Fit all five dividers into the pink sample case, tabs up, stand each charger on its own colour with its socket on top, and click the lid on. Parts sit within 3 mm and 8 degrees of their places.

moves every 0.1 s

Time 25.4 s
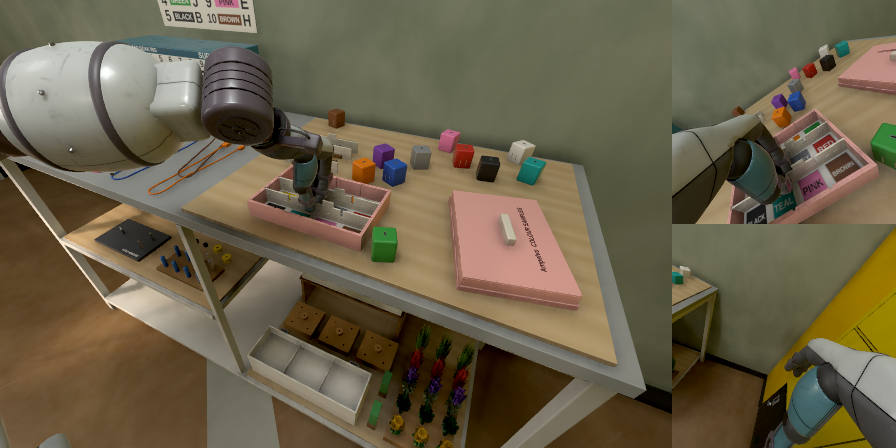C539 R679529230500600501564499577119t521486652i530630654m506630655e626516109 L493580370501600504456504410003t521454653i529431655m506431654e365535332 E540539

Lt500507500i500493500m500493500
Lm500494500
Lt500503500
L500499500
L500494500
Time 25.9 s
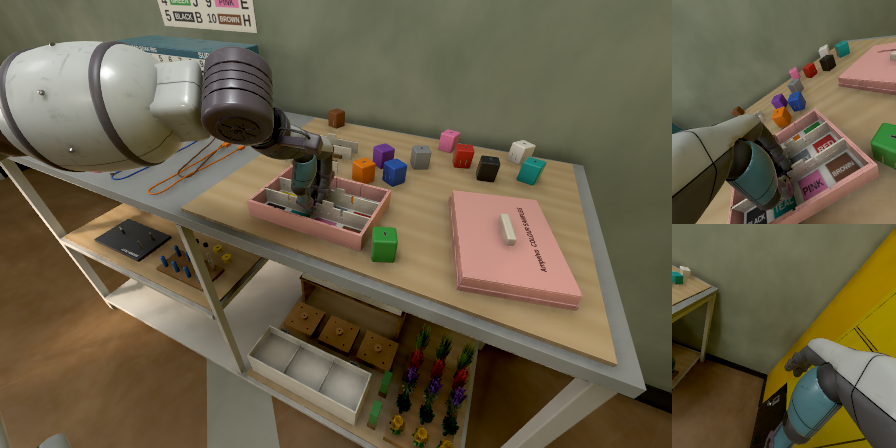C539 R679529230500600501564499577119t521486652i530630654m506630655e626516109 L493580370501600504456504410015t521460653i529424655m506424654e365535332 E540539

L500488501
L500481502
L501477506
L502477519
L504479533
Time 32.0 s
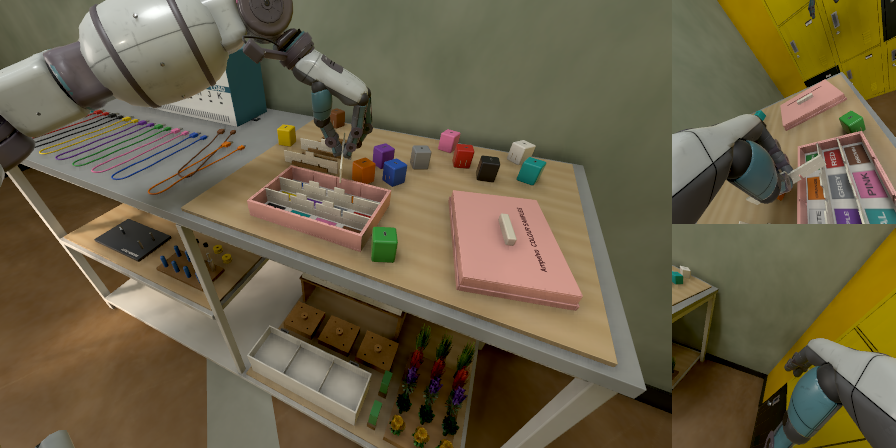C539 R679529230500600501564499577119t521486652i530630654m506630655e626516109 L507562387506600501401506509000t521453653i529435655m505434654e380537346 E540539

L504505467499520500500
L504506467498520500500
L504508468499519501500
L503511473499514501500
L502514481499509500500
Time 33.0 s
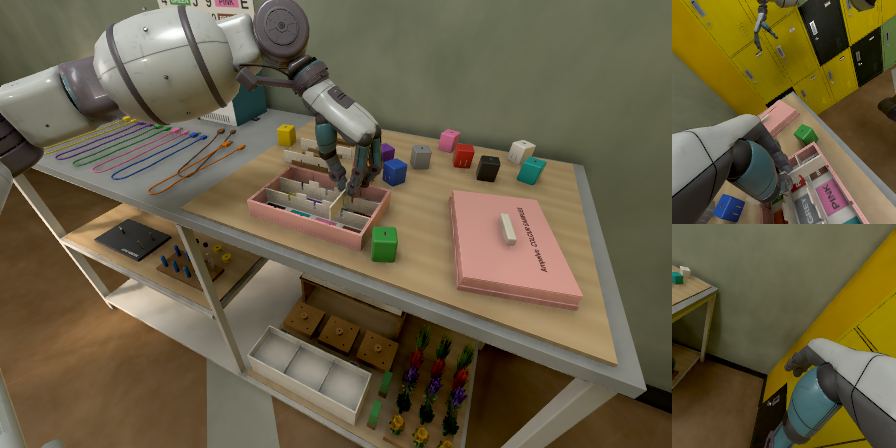C539 R679529230500600501564499577119t521486652i530630654m506630655e626516109 L509570368506600498410506543000t521453653i529435655m505434654e382539346 E540539

hold
L499502501497500501500
L499503501494499501500
L499505502494499501500
L500505501
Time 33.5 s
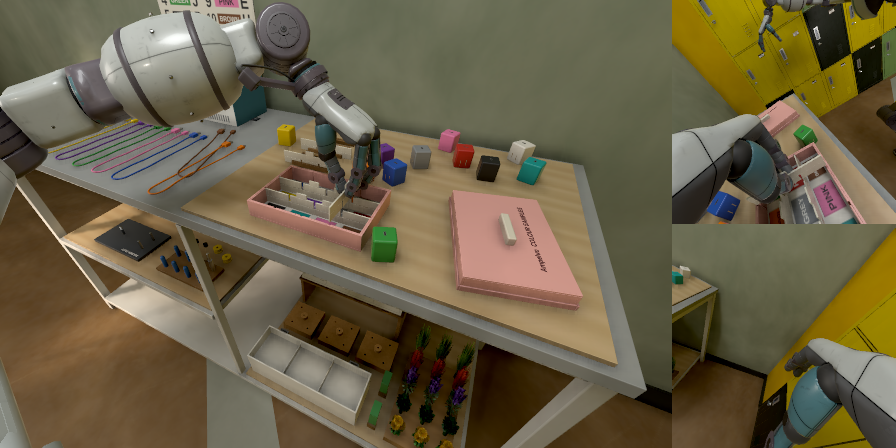C539 R679529230500600501564499577119t521486652i530630654m506630655e626516109 L509571368504600491410508542000t521453653i529435655m505434654e382540347 E540539

L501504501
L501502502
L501501502
L500502501501500500500
L500503500503500499500
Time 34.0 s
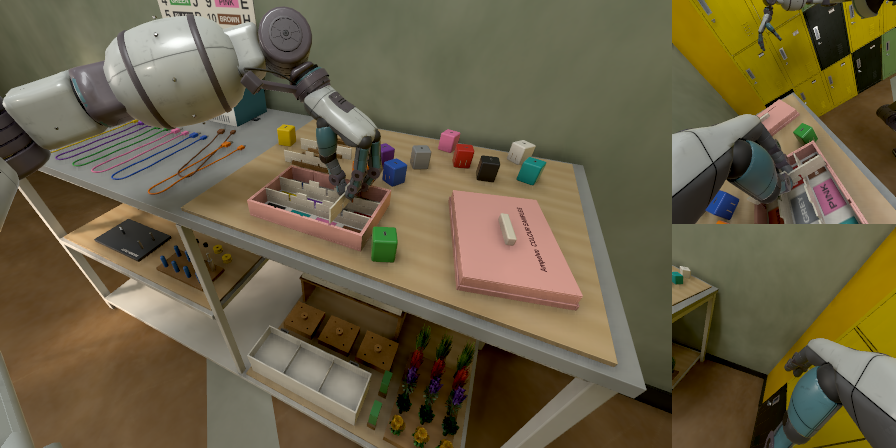C539 R679529230500600501564499577119t521486652i530630654m506630655e626516109 L509573369504600492410507542000t521453653i529435655m505434654e383540347 E540539

L500504499503500498500
L499503499503500498500
L499502499
hold
hold
hold
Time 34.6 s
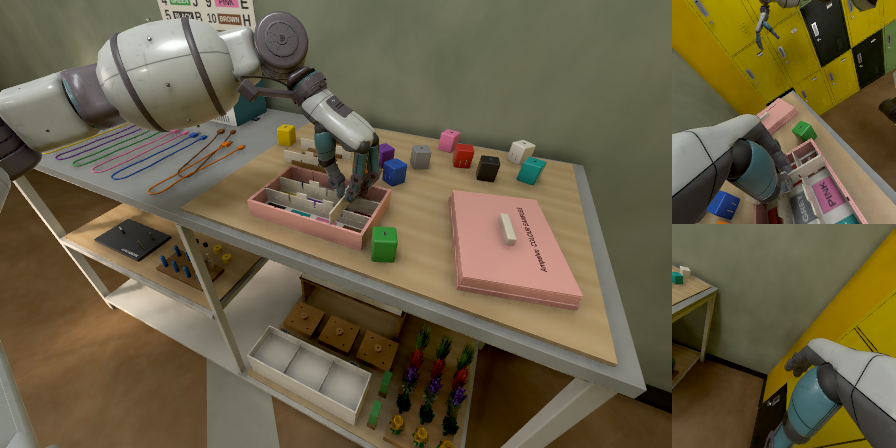C539 R679529230500600501564499577119t521486652i530630654m506630655e626516109 L509574369506600496410508543000t521453653i529435655m505434654e381540346 E540539

L500504500
L500508500
L500511500
L500511500
L500510500
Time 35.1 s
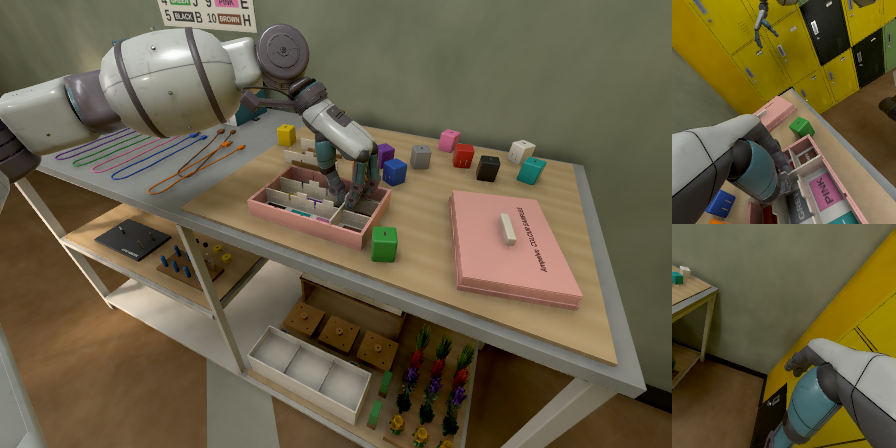C539 R679529230500600501564499577119t521486652i530630654m506630655e626516109 L509578369506600496410508543000t521453653i529435655m505434654e380541345 E540539

L500508500t501487495i500510496m501504498
L500506500t500495499i500503499m500501500
L500504500t500501500i500499500m500499500
hold
Li500499500m500499500
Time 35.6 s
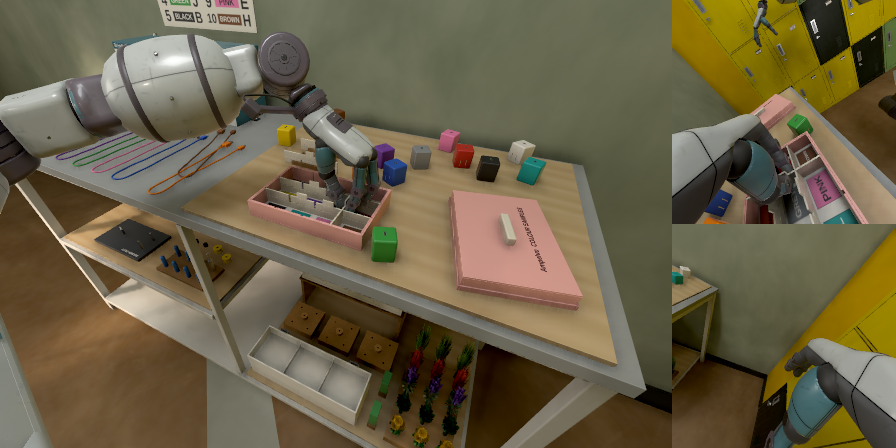C539 R679529230500600501564499577119t521486652i530630654m506630655e626516109 L509580369506600496410508543001t521455653i529433655m505433654e380541345 E540539

Lt500501500i500499500m500499500
Lt500503500i500497500m500497500
Lt500507500i500491500m500492500
Lt501506500
Lt501503500
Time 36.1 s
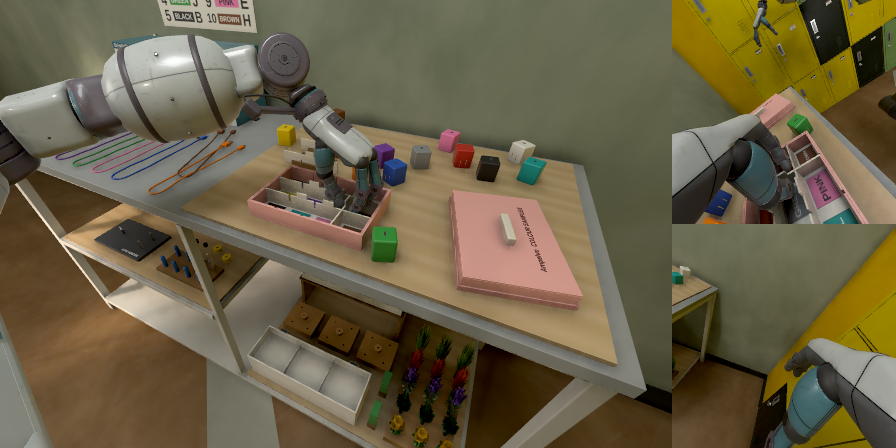C539 R679529230500600501564499577119t521486652i530630654m506630655e626516109 L509580369506600496410508543016t521461653i529425655m505425654e380541345 E540539

L500499500t501500500
L500494500t500499500
L500487500
L500478500m501500500e501493501
L500473502500499500500
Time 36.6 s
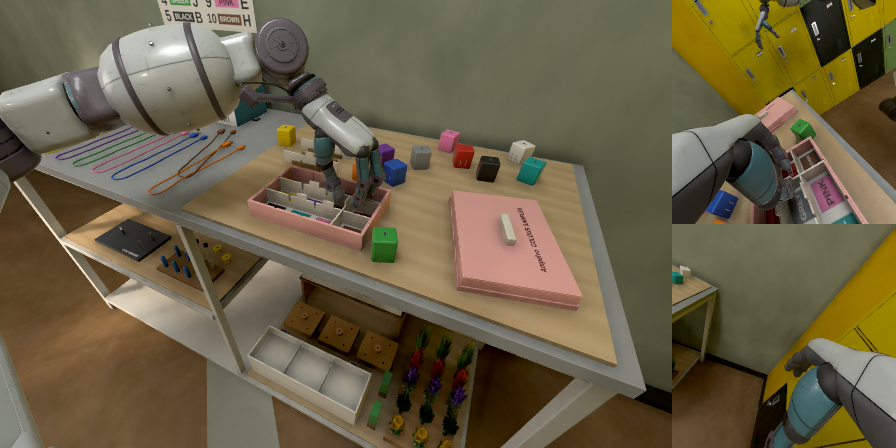C539 R679530230500600501564499577119t521486652i530630654m506630655e626516109 L509574369507600496410508543016t521460653i529424655m506424654e381541346 E540539

L498475511500494500500
L497482519500488500500
L495488526500483500500
L495492528500482500500
L495494529501481500500
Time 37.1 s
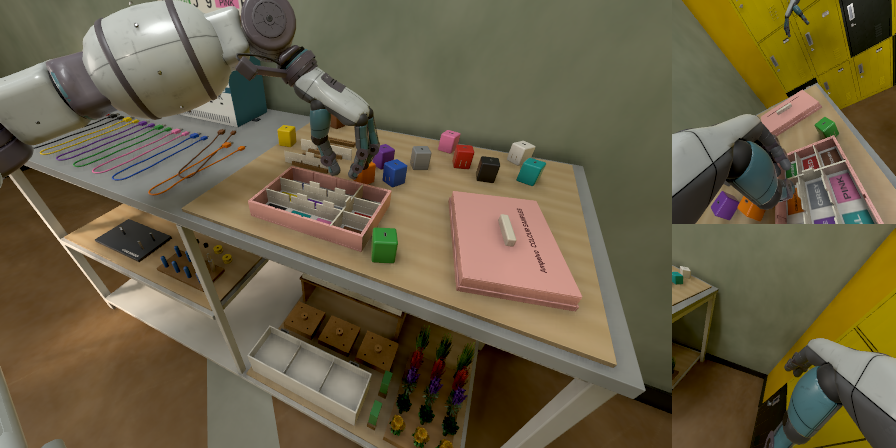C539 R679530230500600501564499577119t521486652i530630654m506630655e626516109 L507567380507600497402507520016t521460653i529424655m506424654e379538345 E540539

L495495529501480500500
L495496529501480500500
L495497529501480500500
L495498530501481500500
L495499530501481500500
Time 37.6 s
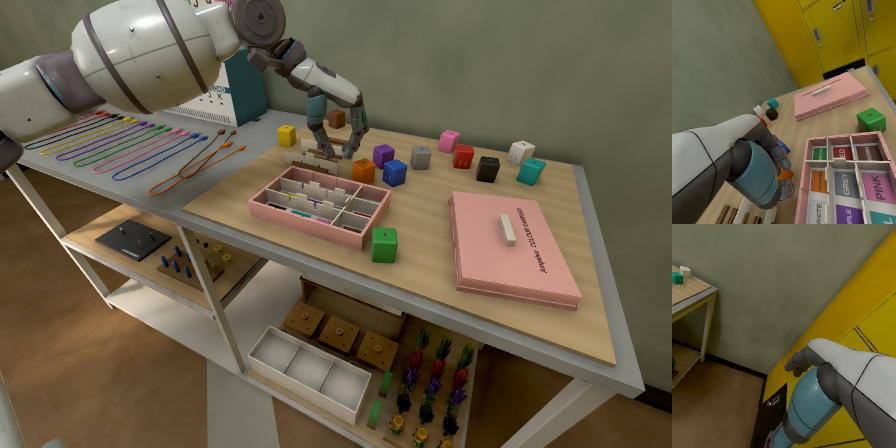C539 R679530230500600501564499577119t521486652i530630654m506630655e626516109 L505565395507600499401507485016t521460653i529424655m506424654e377538343 E540539

L495499529501480500500
L495499529501480501500
L495500529501480500500
L496501530501481500500
L496501529501481500500e505497504
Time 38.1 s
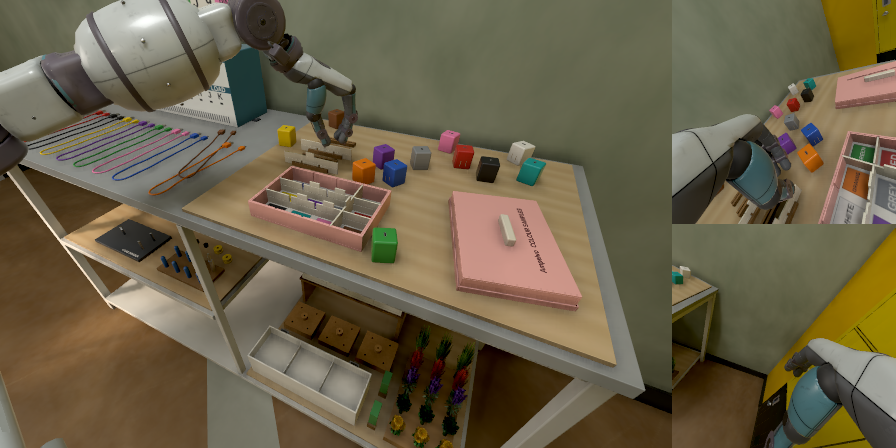C539 R679530230500600501564499577119t521486652i530630654m506630655e626516109 L502565410507600501412506452016t521460653i529424655m506424654e378538344 E540539

L496501529501480501500
L495501529501480501500
L495503529501480501500
L495504530502480500500
L496505530502481500500
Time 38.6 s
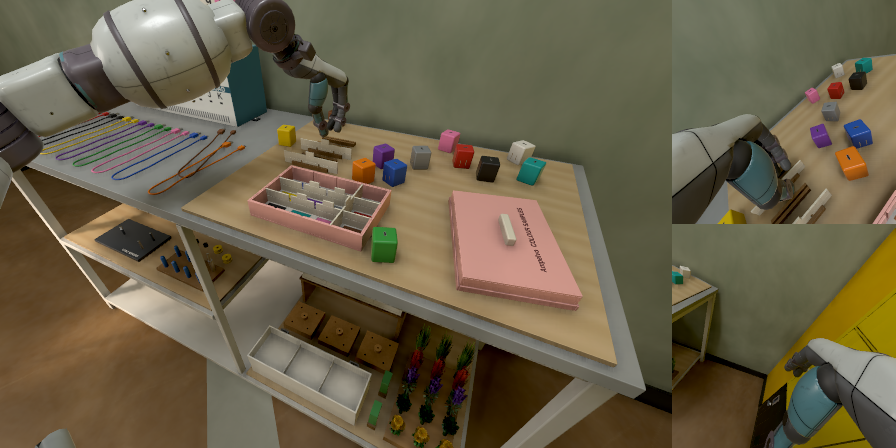C539 R679529230500600501564499577119t521486652i530630654m506630655e626516109 L500566426505600504434506425016t521460653i529424655m506424654e382537347 E540539

L496505529501481501500
L496507528501481501500
L497510523501485501500
L497513518501490501500
L499512510
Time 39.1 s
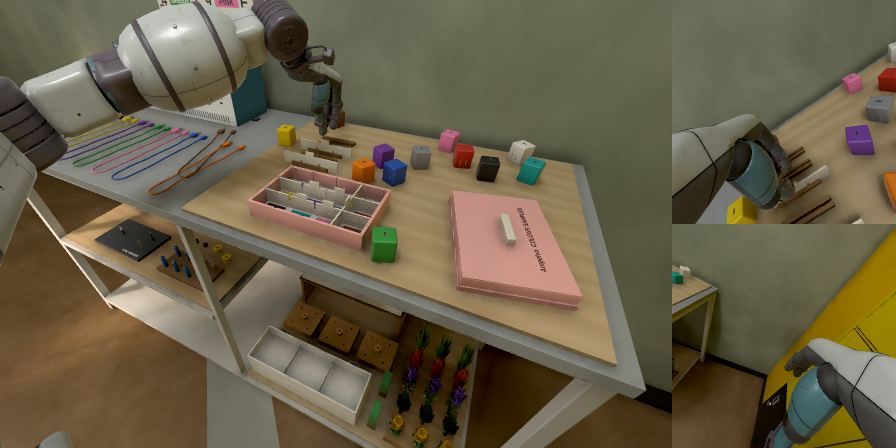C539 R679529230500600501564499577119t521486652i530630654m506630655e626516109 L498570438503600505455506411016t521460653i529424655m506424654e388539350 E540539

L500510503501498500500
L500506500
hold
hold
hold
L500504499
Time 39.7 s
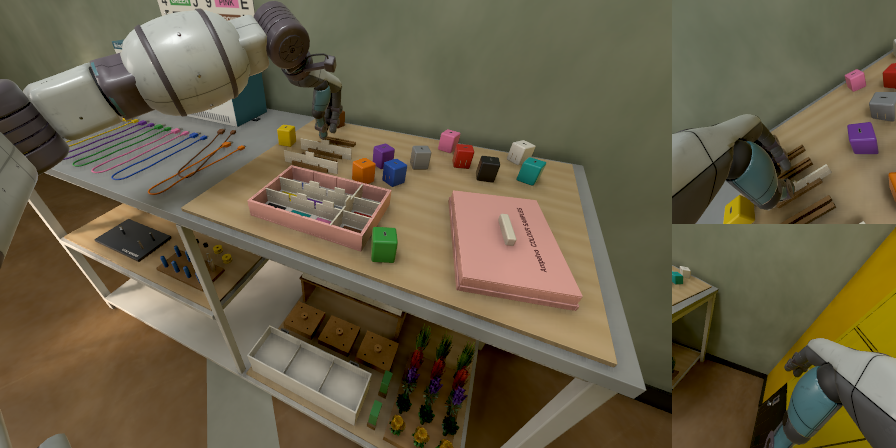C539 R679529230500600501564499577119t521486652i530630654m506630655e626516109 L498572438503600506456506410016t521460653i529424655m506424654e388540350 E540539

L499509499e498498499
L499514499
L500516500t500498500i500503500m500501500
L500516500t500495500i500506500m500505500
L500513500i500507499
